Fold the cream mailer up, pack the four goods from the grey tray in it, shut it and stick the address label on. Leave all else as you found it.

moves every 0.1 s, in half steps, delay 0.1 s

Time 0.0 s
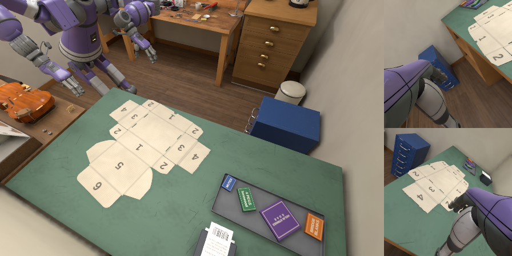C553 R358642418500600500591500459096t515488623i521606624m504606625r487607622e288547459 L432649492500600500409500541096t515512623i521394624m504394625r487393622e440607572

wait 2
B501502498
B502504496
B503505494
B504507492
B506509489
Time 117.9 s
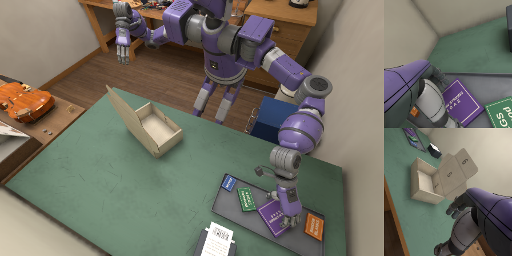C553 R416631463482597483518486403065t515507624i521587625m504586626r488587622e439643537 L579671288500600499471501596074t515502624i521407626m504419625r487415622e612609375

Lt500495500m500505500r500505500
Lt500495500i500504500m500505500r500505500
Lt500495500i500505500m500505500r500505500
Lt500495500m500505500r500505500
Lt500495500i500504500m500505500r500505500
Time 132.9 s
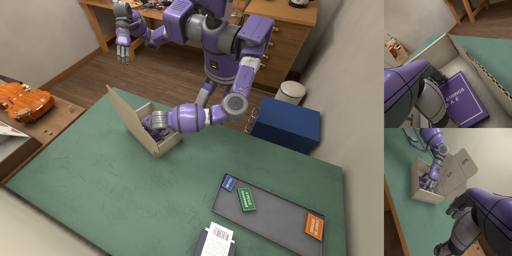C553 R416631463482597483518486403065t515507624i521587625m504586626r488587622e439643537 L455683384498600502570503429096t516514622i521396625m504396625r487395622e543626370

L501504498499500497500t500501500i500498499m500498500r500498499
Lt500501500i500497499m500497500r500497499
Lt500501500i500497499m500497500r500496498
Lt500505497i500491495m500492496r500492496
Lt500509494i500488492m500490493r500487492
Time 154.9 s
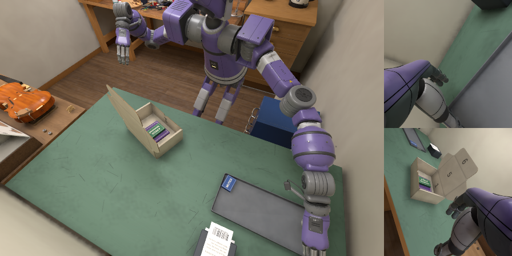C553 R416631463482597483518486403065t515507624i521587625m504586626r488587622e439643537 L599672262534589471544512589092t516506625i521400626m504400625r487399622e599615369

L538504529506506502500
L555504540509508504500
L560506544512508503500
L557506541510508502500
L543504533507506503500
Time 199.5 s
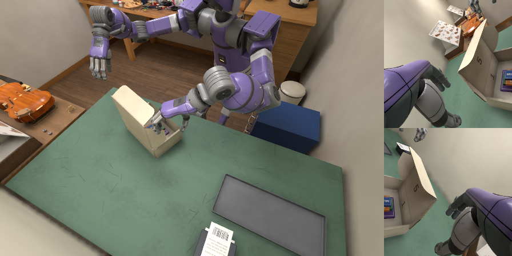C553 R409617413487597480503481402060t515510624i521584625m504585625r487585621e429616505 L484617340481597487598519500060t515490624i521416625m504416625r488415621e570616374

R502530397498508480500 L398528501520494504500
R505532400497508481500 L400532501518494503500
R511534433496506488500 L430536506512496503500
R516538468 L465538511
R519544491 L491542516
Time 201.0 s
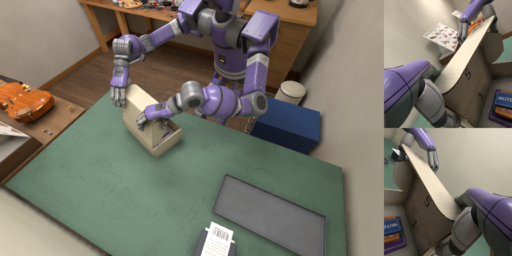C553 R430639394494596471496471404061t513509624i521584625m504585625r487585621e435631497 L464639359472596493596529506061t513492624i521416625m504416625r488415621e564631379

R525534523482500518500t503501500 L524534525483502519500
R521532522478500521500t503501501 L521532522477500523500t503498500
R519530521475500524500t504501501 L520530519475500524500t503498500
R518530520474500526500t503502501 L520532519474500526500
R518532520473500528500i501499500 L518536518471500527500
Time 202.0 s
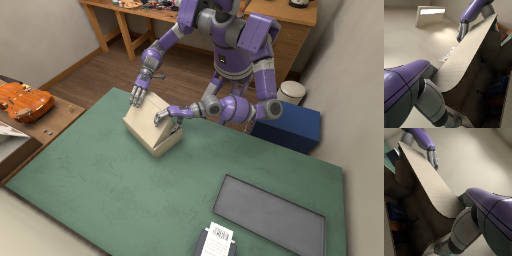C553 R438652402463571439513439421062t516509625i521585625m504585625r487585621e446652522 L473652368440571462579561488061t516491625i521415625m504416625r488415621e591652393

Li500502500
R496500500503500499500i500498500
R481490505510502491500t501502499 Lt501498499i500503500
R471474512518502484500
R483450519518500484500t499501499 Lt500498500
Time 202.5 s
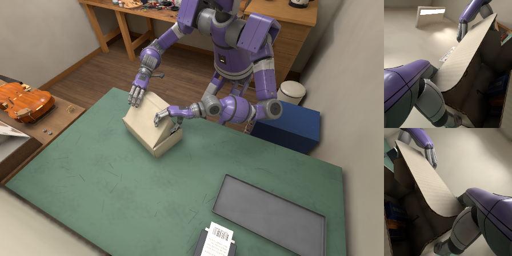C553 R436651403466575443510443419059t517510624i521583626m504585625r487585621e445650522 L473652368440571462579560488061t516491624i521415625m504416625r488415621e591652393

R506438528512500488500t499499500i500501499
R523442533505506493500t498499500
R530456536501512498500
R538472533497524501500i500501500
R542480530494534504500
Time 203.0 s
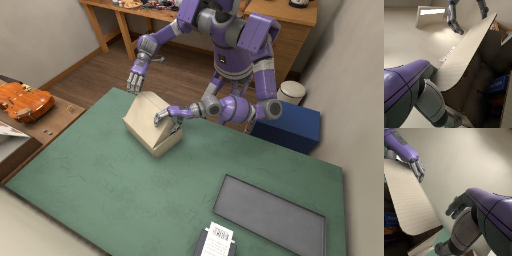C553 R439638411468581450501448415060t515510624i521584625m504585625r487585621e438641523 L473652368440571462579560488061t515491624i521415625m504416625r488415621e591652393

R542488513495538502500 Lt500497500
R541494495498538499500
R543500475503538493500e534534388 Li500503501
R547504459505536487500e540524374
R543506449503530482500e545516382
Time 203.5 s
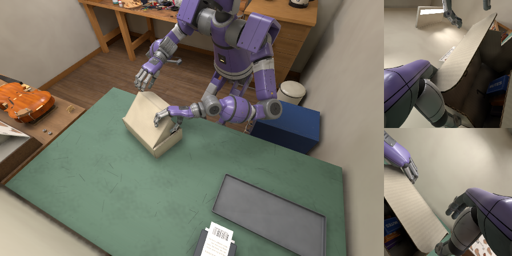C553 R450636411456581462471447420060t515510624i521585625m504585625r487585621e446651507 L473652368440571462579560488061t515491624i521415626m504416625r488415621e591652393

R539510449500526480500e547512403
R526516454492524482500
R513522458488520486500 Lt501498500i501503499
R500530463491514490500
R492532466498508490500
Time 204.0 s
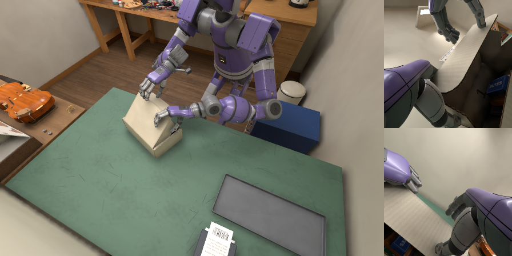C553 R457640400461586467447450431061t514510624i521585625m504585625r487585621e457655485 L473652368440571462579560488060t515491624i521416626m504416625r488415621e591652393

R484532470508504486500
R481532473518502484500t501500501 Li500503500
R480528476521500481500t502500501e498482473
R482526482521502481500t503500501e488476476 Lt502497500
R489526491514502486500e491484490
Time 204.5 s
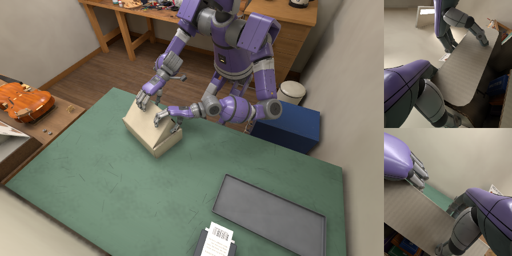C553 R454647393471593478440464429062t514508624i521585625m504585625r487585621e460654479 L473652368440571462579560488060t515491624i521416625m504416625r488415621e591652393

R498526499507502494500t502502500 L500498496503500499500
R504522506498500504500t501503500 L502486484510500491500t501497501
R506522507494500508500t501504500 L505476472516500483500i500499500
L505480478512500486500i500498500
R499510502497500501500i499497501m500499501 Lt499501500
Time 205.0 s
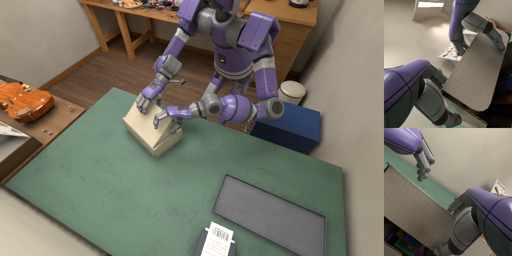C553 R454653393474595482438469428064t516507624i521586625m504585625r487585621e459654480 L474649364446578467583555493057t516489625i521418625m504416625r488415621e590647389

Rt501505500 Lt499502499
Li500499500
R498504499t500506500i500496500
Rm500498500 Lt500501500
Ri500496500
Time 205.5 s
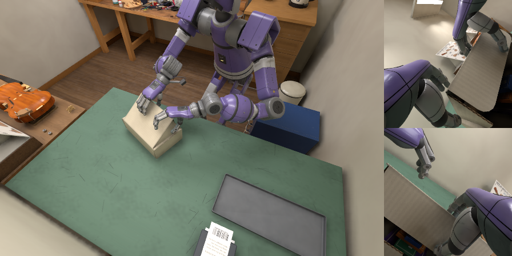C553 R454653393473594481438468428064t515507624i521586626m504585626r487585621e459655481 L474649364447579468584554493060t515490624i521416625m504416625r488415621e590645388

Rt500507500i500496500 L499500497
Ri500495500
hold
Rt500507500
hold
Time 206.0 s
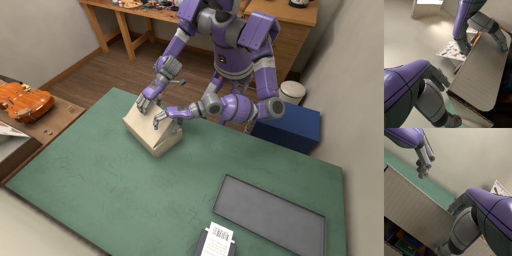C553 R454653393473594481438468428062t515508625i521585625m504585625r487585621e459655481 L474649364447579468584554493060t515491624i521416625m504416625r488415621e590645387

R499512502496500505500t500504500i500497500m501501500r500502500 L506484507503500499500t500494500i500506500m500506500r500506500
R500528504488500512500 L515454515504500495500t500489500i500512500m500511500r500511500
R503536508487500516500i500498500m501502500 L526442511507498494500t500488500i500512500m500512500r500512500
R506534507491500511500t500503500 L533464494509494495500t500489500i500512500m500512500r500512500
R504526506497500501500m499501500 L539490464509484499500t500492500i500505500m500505500r500505500
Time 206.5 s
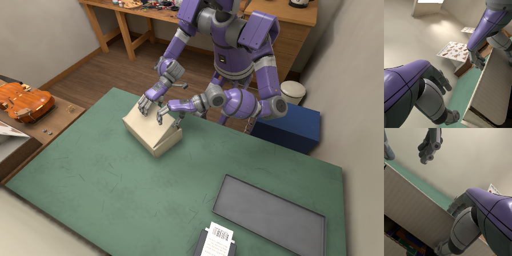C553 R454657394466590474441458431062t516509625i521585625m505586625r487587621e460658486 L478641366449581471585552496039t515480624i521427625m504427625r488426622e591642386

R500512504505498489500t499502500i500498500 L546510437508474501500t500497500i500504500m500504500r500505500
R499502502512496477500 L550518421507470505500t500497500r500502500
R497498501517496470500 L554520417507468505500t500495498i500504499m500503499
R497500501522496468500 L554520417507468505500t500499500i500501500m500501500
R497504501525498471500t499503500e492478466 L554518418507468505500
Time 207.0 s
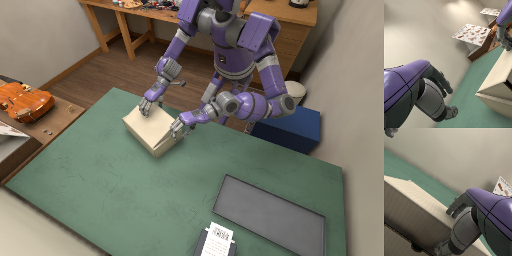C553 R455658395481596479437472427065t515508625i521586625m504588625r487587621e460658486 L491643348455582465582554520024t515473624i521434625m504433625r488432621e600641387

R500508500525500476500t499503499m500498500e488472467 L553518420504468506500t500502501
R500514500527500477500e482466471 L555518419504468506500
R500518500526500478500i500498501e487470475 L555518419504468506500
R500524500523500481500t500505500m500496501e491476481 L553518420504468506500
R500524500517500485500e489482489 L553518420503468508500
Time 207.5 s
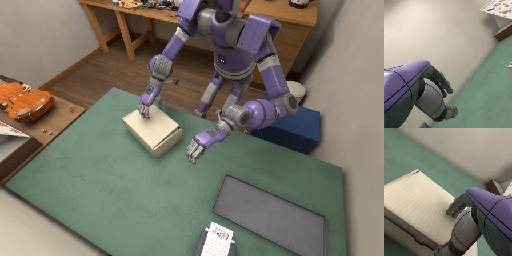C553 R456661396500600500435501424066t514506624i521586626m504588625r487587621e457651478 L506648327461581457570557544027t515474624i521433625m504433625r488432621e605643391

R498516499510500491500t501501500e486484496 L555518419503468508500
Rt500498501e491492501 L554518423503470508500
R501508503i501499500m501499500 L551518424501470507500
L553520420501468507500
Rt500499500i501500500 L556518417501468507500
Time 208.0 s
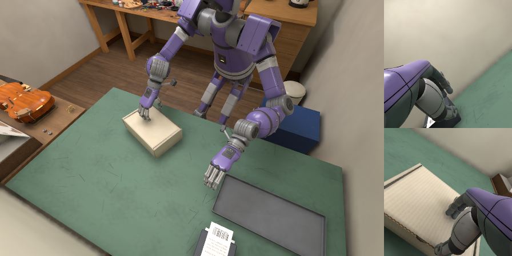C553 R456662396505600506435508425063t515508625i521585626m504586625r487587621e455648477 L521653306468580449550559563027t515474624i521433625m504433625r488432621e603647393

L553518420501468509500
R502508501 L548516427499470508500
Ri500500499 L532514448500480504500
Rm499500500 L515504474499490502500
hold
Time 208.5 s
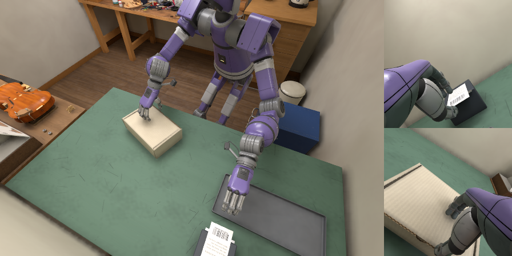C553 R456663396505600506435508425063t515507625i522586625m505585625r487587621e455648477 L533657288476579444531561573027t515474624i521433625m504433625r488432621e595650392

Ri499500500
Rm500501501 L499500502
R501496503t501501500i500498501m500500501r500498500 L498510495493500501500
R501480503t501507500i500495500m500498500 L494526484480500507500
R498468499501498498500t501513499i500491500m500495499 L488544476470500514500
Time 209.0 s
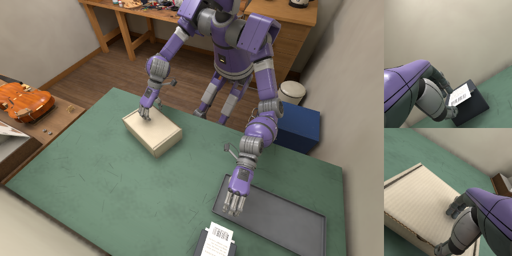C553 R456662396505600506435508425063t515508625i521585625m504586626r487586621e455648477 L532658287475577441530564571027t515474624i521433625m504433625r488432621e594651393

R496470498500496500500t501517498i500490499m500494499 L486552470465500516500
R491480501500492500500t500496500i500503500m500501500 L487546469469500511500
R488484504501486498500 L484530470480500507500
R481486503499480497500 L484514472
R478488502499476497500i500503500 L486506470
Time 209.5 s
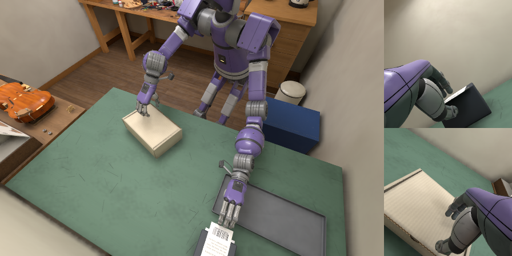C553 R454656396506600507441509420057t515512624i521583625m504584625r487585621e453645475 L529667279468558425523582553026t515474624i521433625m504433625r488432621e580657396

R475488503500472496500 L488502471
R471490503500468496500 L490500472
R467492506500464496500 L491500479
R465492505500462496500 L495500487
R465492505500462496500
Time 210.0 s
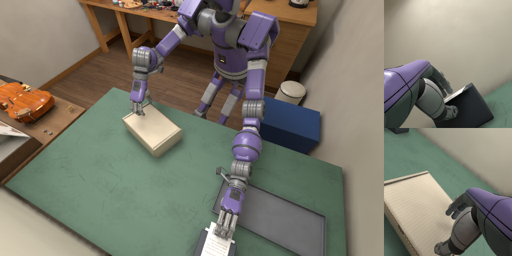C553 R447653397507599509466511406060t515509625i521584625m504584625r487585621e448642479 L526668273468558425522582553026t515474624i521433625m504433625r488432621e573650390

R465492505502462496500
R465494505502462496500
R466494503502462496500
R468494504502464496500
R470494505502466496500
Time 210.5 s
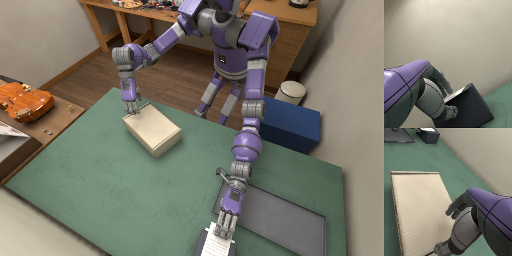C553 R438651398507599513501513401060t515509625i521584625m504584625r487585621e444636480 L526668272468558425522582553026t515474624i521433625m504433625r488432621e573649389

R472496504502468496500
R475498503501472498500
R480498502503478499500
R486498503503482499500
R491496501501488498500
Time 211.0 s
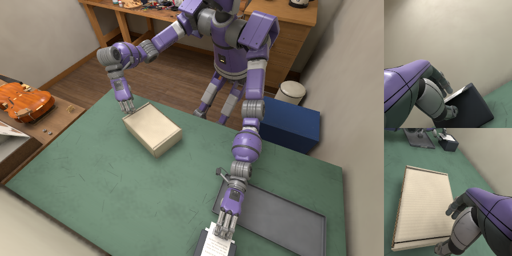C553 R431650400506599516526514404060t515509625i521584625m504584625r487585621e442630477 L526668272468558425522582553026t515474624i521433625m504433625r488432621e573649389

hold
hold
hold
Lt500494500i500505500m500505500r500505500
hold
Li500505500m500505500r500505500
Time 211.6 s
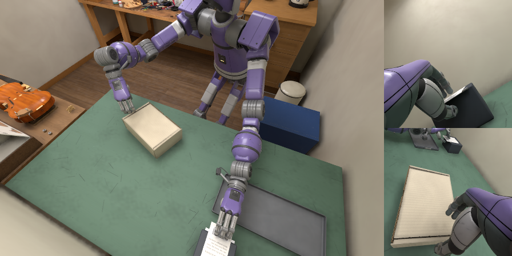C553 R431650400506598516530514405060t515509625i521584625m504584625r487585621e442628476 L526668272468558425522582553022t515472625i521435625m504435626r488434622e573649389

Lt500495500i500505500m500505500r500505500
Lt500496500i500505500m500505500r500505500
Lt500495500i500505500m500505500r500505500
Lt500495500i500505500m500506500r500505500
Lt500495500i499500500m500500499r500505500
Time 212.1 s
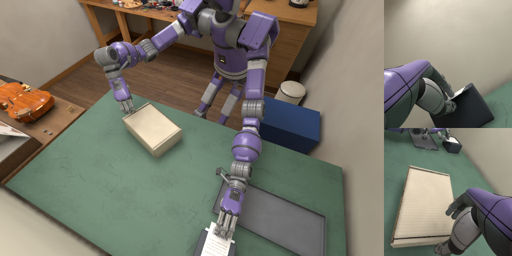C553 R431650400506598516530514405060t515509625i521584625m504584625r487585621e442628476 L526668272468558425522582553008t515464625i521442626m504441626r488442622e573649389

Lt500495500i500499500m500500499r500505500
Lr500505500
Lt500495498i500506498m500504499r500501499
Lt501491496i499508498m500505499r500503499
Lm500505499
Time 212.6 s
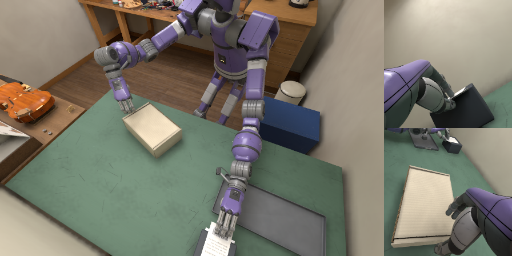C553 R431650400506598516530514405060t515509625i521584625m504584625r487585621e442628476 L526667272468557424522582553004t515461625i521443625m504442625r487445622e573649389

hold
Lt500495498r501503499
Li500505498
hold
hold
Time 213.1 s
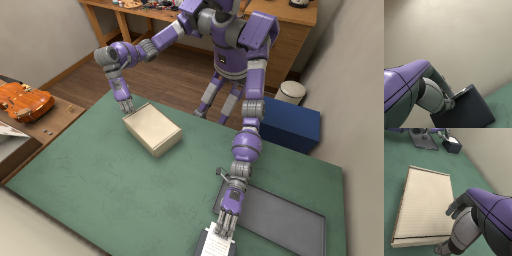C553 R431650400506598516530514405060t515509625i521584625m504584625r487585621e442628476 L526667272468557424522582552001t515460623i521444625m504444625r488446622e573649389

L500504500
L500502500
L500494500
L502480501
L504466506
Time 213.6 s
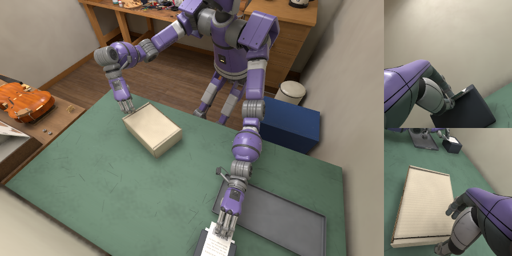C553 R431650400506598516530514405060t515509625i521584625m504584625r487585621e442628476 L526666272469558425522582553000t515459623i521445625m504445625r488447622e573649389

L505456513
L509450521t500496499m500502499
L512444529
L513438531
L512426529t500497499
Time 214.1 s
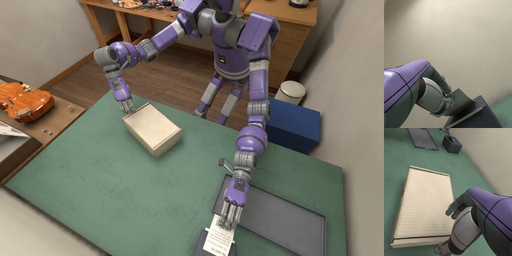C553 R431650399506598516530514405060t515509625i521584625m504584625r487585621e442628476 L528654277469558425522582553000t515458623i521446625m504446625r488449621e581652392

L506430528
L494450534502502501500
L477470551503508499500
L453482571505512498500e522510514
L439490585507514499500
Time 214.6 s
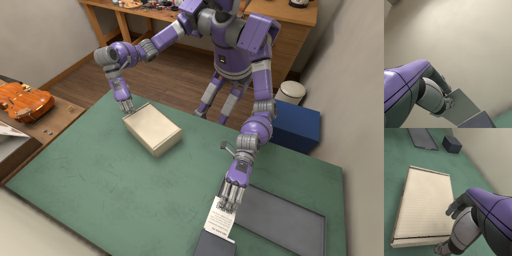C553 R431650399506598516530514405060t515509625i521584625m504584625r487585621e442628476 L526640288466559427525581554000t515458623i521446625m504446625r488449621e589654394

L437490584507514499500
L439492585505512498500m500503498
L442490582505510498500
L442492582503508497500
L439492585502508496500m501502499
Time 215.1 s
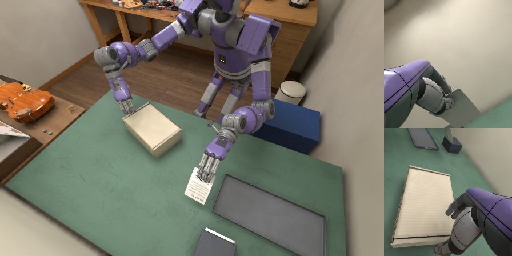C553 R431650400506598516530514405060t515509625i521584625m504584625r487585621e442628476 L509638310460563434531577555000t515459623i521446625m504447624r488449621e589658398

L438494587501506498500
L435494592501506498500
L435496592501506498500
L433498593e451524534
L434502590498504499500
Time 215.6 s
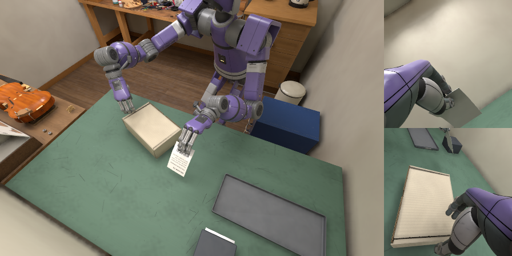C553 R431650400506598516530514405060t515509625i521584625m504584625r487585621e442628476 L493636334458565436536576554000t515459623i521446625m504447624r488449621e578665406

L434502590496506500500
L434504590495508502500e457520547
L434506590496508505500e470512531
L434508591496510505500e480504516
L436510590494510504500e488498497
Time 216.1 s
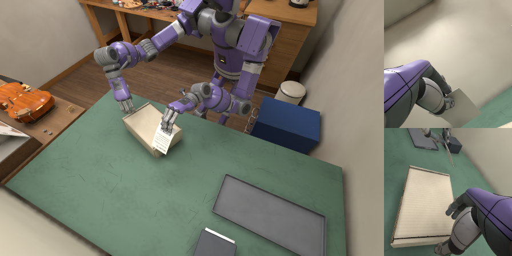C553 R431650400506598516530514405060t515509625i521584625m504584625r487585621e442628476 L475637358454561436537579549000t515459623i521446625m505447624r488449621e567671416

L436510590493512506500e488496497
L438514587494514508500e486494492
L440512581494514508500e484490487
L449512570495512507500e483490489
L465506548496510505500e488492493
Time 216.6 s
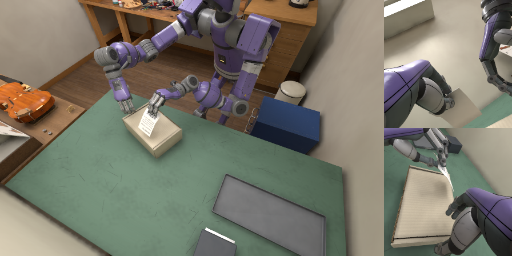C553 R431650400506598516530514405060t515509625i521584625m504584625r487585621e442628476 L458640380443554438537584540000t515459623i521446625m505447624r488449621e563670415

L484504524e495496496
hold
hold
hold
hold
R507504494 L502522501
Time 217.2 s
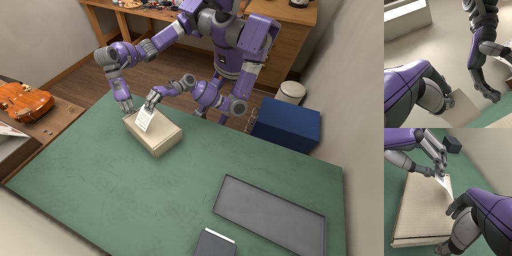C553 R431650400506598516530514405060t515509625i521584625m504584625r487585621e442628476 L455640385441553439537585538000t515459623i521446625m505447624r488449621e561668414

R515506485 L504544502
R523508477 L505554504
R528510470 L506550507
R534514464 L511542511
R538516462 L515534515e524508510
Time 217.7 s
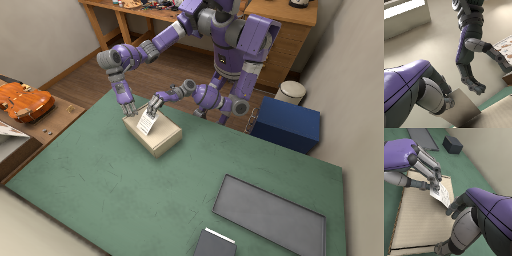C553 R435652395506598516530514405060t515509625i521584625m504584625r487585621e444628473 L456650386441553439537585538000t515459623i521446625m505447624r488449621e565671418

R537518463 L516534518
R533520468 L517536516
R526522474 L515540515
R521524481 L512536514
R512528488 L508522508
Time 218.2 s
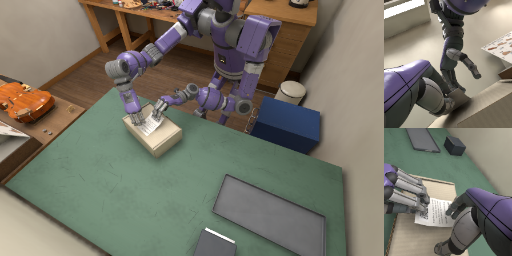C553 R444656386506598516530514406060t515509625i521584625m504584625r487585621e449630467 L460660390441553439537585538000t515459623i521446625m505447624r488449621e571674422

R506528492
R502522496 L500500500
R502512501
R503508503m500501501
R505508509502500501500
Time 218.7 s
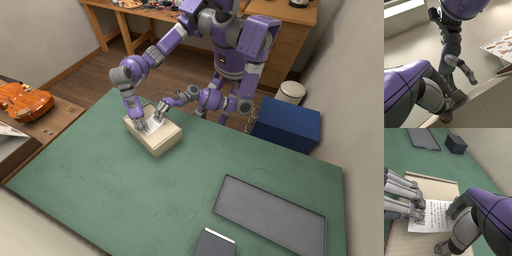C553 R445662384506599516530513405060t515509625i521584625m504583624r487585621e451632467 L461662391441553439537585538000t515459623i521446625m505447624r488448621e573674424

R515508517m501502502 L498500499
R523508527
R527508529m501502502 L497500497
R522510526m501502501 Lm500501499
R515510517m501502501 Lr500501499
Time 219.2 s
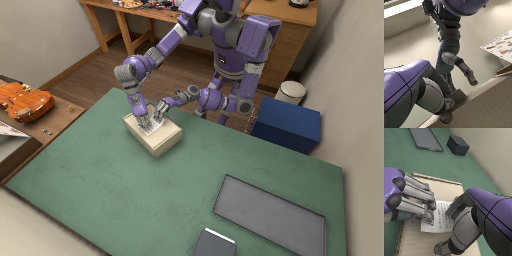C553 R450662388505599515529513405060t515509625i521584625m504584625r487585621e450636471 L461662391441553439537585538000t515459623i521447624m505447624r488448621e573674424

hold
Lm500501500
hold
Li500502500
R500512504 L498500499t500499500i500501500r500501500
R500516504 L498498499t500501500i500499500m500499500r500499500
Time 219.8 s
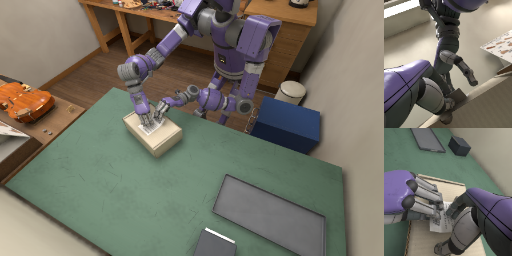C553 R451662390506599515529512405061t515509625i521584625m504585625r487585621e450638472 L461662391441553439537585538000t515459623i521447625m504446624r488448621e573674424

R498518504m501502502 L499496497t500502500i500498500m500498500r500498500
R498522504 L499494497t500502500i500497500m500497500r500497500
R500526504 L499492497t500503500i500497500m500497500r500497500
R500528506 L498494499t500506500i500494500m500494500r500493500
R500528506m500504503 L500494500t500509500i500493500m500493500r500491500
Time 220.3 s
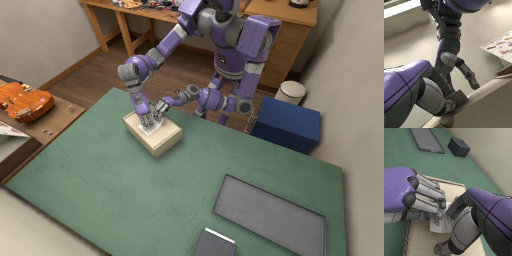C553 R451662390506599513529511405059t515509625i521583625m505583624r487585621e450638473 L461661390441553439537585538005t515464624i521444625m504443624r488445621e572674423

Rm500505503 L505494504t500509500i500493501m500494501r500491501
L512494512t500506500m500496501
Ri500502501m499507503 L519494521t499503500
R497528507 L522496524
Ri499504501m498511503 L519496521t498500499e518502503
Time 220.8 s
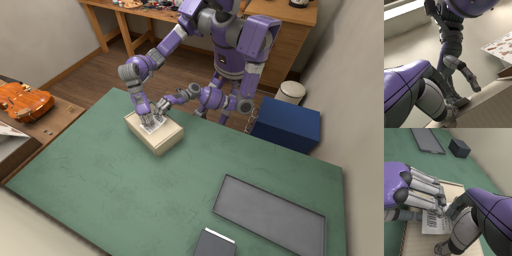C553 R452662390506599513530510405057t515509625i522582625m506579624r488584621e450639473 L463660393441553439537585538024t516475625i521436626m504436625r488435622e573675424

Rm498513503 L515496517t498498499
Ri499505500m497514503
Rm497515503 Lt499497499
Ri499505500m496516503 Lt499496499
Rm496517503r500501501
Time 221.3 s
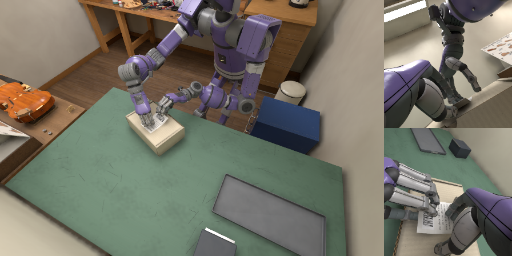C553 R452662390506599513530510405058t515509625i521584626m505580624r487585621e450639473 L465659395440552439537585537023t515474625i521436626m504436625r488435622e576675425

Rm496517503 L499504497t500498500
R495530502i500503499m496517503 L492506492501502498500
R495532502m497517503 L488506488
Ri500500499m497517503r500501500 L488506488
R496534505i500498500 L488506488502502501500
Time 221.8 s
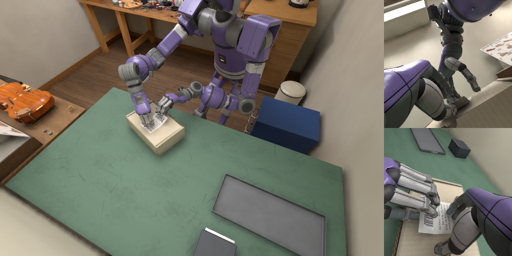C553 R452662390506599512530510405062t515509625i520587625m503584624r488585622e450639473 L464660394440553440538585537020t514471624i521436626m504436625r488435622e576675424

R496536505m498516503 L491504490
Ri501498501
Rm499514504 L500502500
Rm500512504r500499500 L508502508
Rm500511504 L515500515
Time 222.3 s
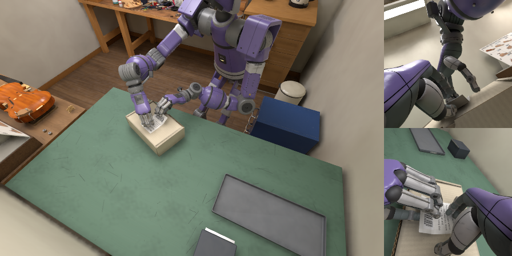C553 R452662389505599511530509405062t515509625i521585626m503587624r488586622e450639473 L464660394439553441538585537020t514471624i521436626m504436625r488435622e575674424

Rm500510504 L518498518
L515496515
Rm500509505 L510500508
hold
Rm500508504
